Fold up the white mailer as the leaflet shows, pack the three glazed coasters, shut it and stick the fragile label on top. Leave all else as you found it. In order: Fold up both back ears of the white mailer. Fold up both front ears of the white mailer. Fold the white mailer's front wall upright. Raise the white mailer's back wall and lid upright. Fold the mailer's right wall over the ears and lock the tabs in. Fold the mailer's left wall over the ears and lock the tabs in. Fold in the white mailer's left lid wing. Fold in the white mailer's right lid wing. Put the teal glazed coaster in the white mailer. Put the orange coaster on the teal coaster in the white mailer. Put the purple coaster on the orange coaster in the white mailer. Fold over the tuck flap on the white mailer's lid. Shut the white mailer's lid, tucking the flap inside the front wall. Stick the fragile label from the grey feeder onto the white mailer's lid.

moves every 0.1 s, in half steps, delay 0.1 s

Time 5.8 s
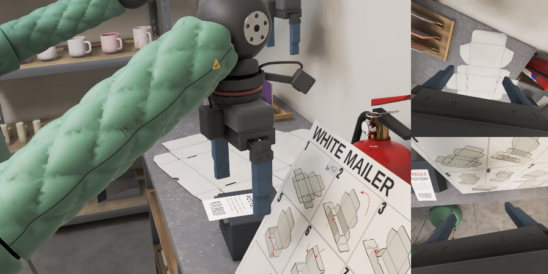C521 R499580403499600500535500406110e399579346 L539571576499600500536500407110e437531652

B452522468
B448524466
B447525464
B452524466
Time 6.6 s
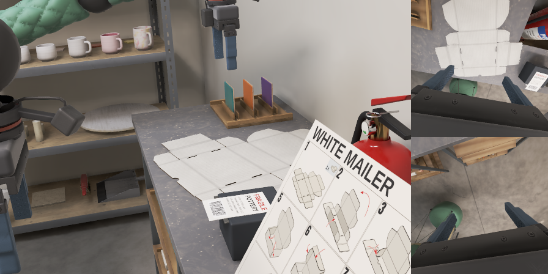C521 R437579382500600500519500402110e331578342 L504569546500600500520500402110e418532637

hold
hold
hold
hold
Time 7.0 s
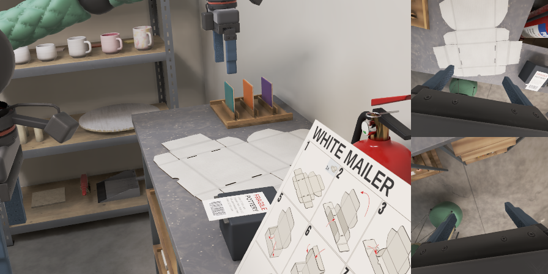C521 R437579382500600500519500402110e330578342 L505570545499600500519500402110e418532637

R494494502 L494496502 E509496
E532487
L500502500 E564474
E589464
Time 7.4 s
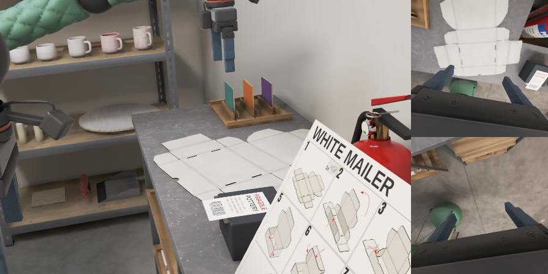C521 R437579382500600500519500402110e330578342 L505570546500600500519500402110e418532637

E596461
E580467
hold
hold
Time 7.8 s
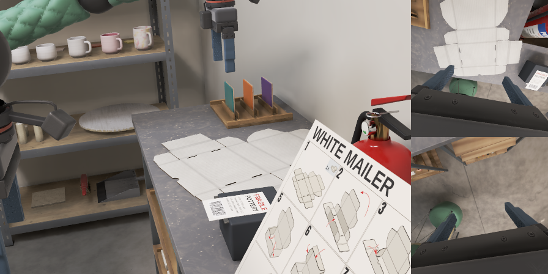C521 R437579382500600500519500402110e330578342 L505570546500600500519500402110e418532637

hold
hold
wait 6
R497498504
hold
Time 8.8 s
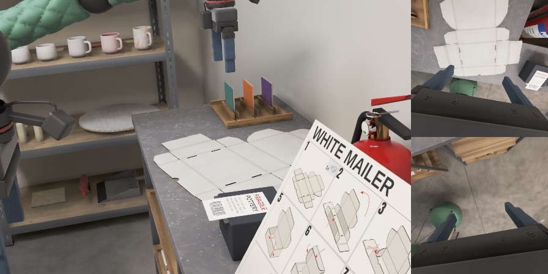C521 R437579382500600500519500402110e330578342 L505570546500600500519500402110e418532637

R499498504
R499498504
R499498504
R499498504
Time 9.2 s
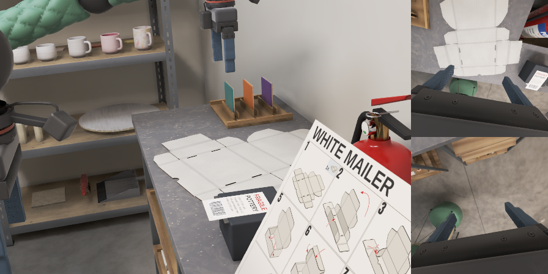C521 R437580383500600500519500402110e330578342 L505570546500600500519500402110e418532637

R501500506e516504503
R501500506
R501500506
R499500506
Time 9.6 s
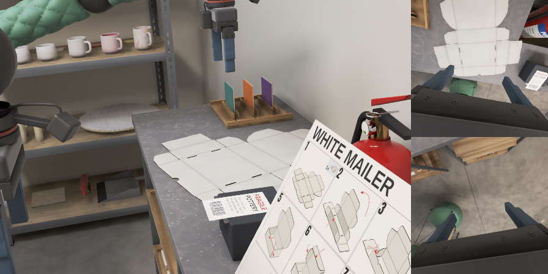C521 R438580383500600500519500402110e331579343 L505570546500600500519500402110e418531637

R501500508e516502503
R503500509e512504500
R503500509e512502500
R501502508502498500500e516502503
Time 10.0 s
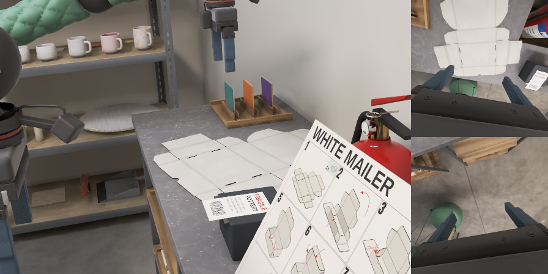C521 R439581385500600500519500402110e332580343 L505570546500600500520500402110e418532637

R503500509e516502503
R502500511e516500503
R502504511e516500503
R504502511e516498503
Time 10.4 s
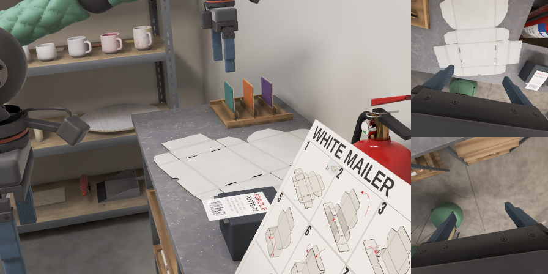C521 R440582386500600501520501402110e334581343 L505570546500600500519500402110e418532637

R504502511e512498500
R502502513e516500503
R502502513e520504503
R506498513e518496503
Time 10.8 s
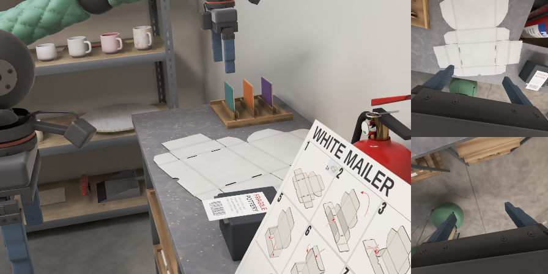C521 R441584388500600501520501402110e336583343 L505570546500600500519500402110e418532637

R504506513e516502503
R504500513e518498503
R504502515500498500500e512498500
R504502515e518496503
